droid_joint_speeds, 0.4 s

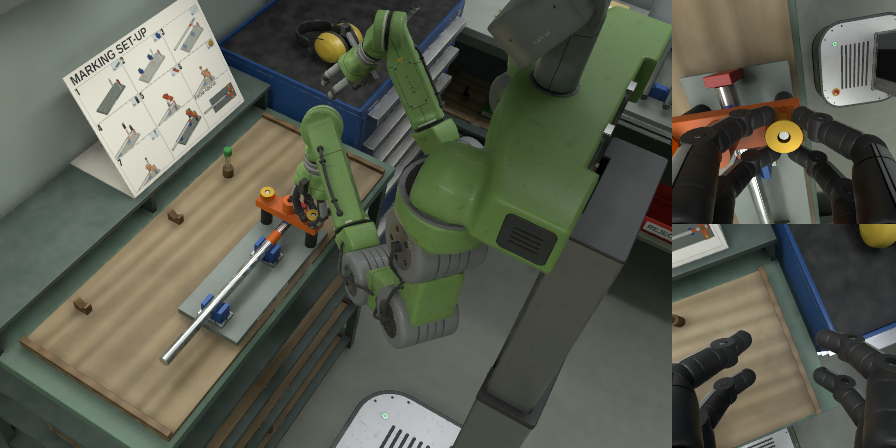R joints 20 -15 61 86 135 127 -135, 532 -363 246, 46 -17 -87, -34 -94 0, 52, tips 19 -34 146, 18 35 147, -18 34 146, -18 -34 146. L joints -39 -3 49 68 116 153 144, 416 -72 129, 0 0 -100, -98 18 0, 13, tips 19 14 147, 18 -15 146, -18 -10 146, -18 11 147. Torso joints 819. Base. Camera -74 878 1315, 28 -60 -75, -86 -51 10

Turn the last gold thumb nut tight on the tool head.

[0.00, 0.03, -0.10, 0.08, 0.00, 0.00, 0.00, 0.59, 0.000, 0.000, 0.000, 0.000, 0.000, 0.000, 0.000, 0.000, 0.000, 0.000, 0.000, 0.000, -0.01, -0.18, 0.34, -0.29, 0.27, -0.35, -1.73, 1.00, -0.001, -0.033, -0.016, 0.000, 0.044, -0.023, 0.000, 0.043, -0.019, 0.000, -0.035, -0.018, 0.012, 0.000, 0.000, 0.000]
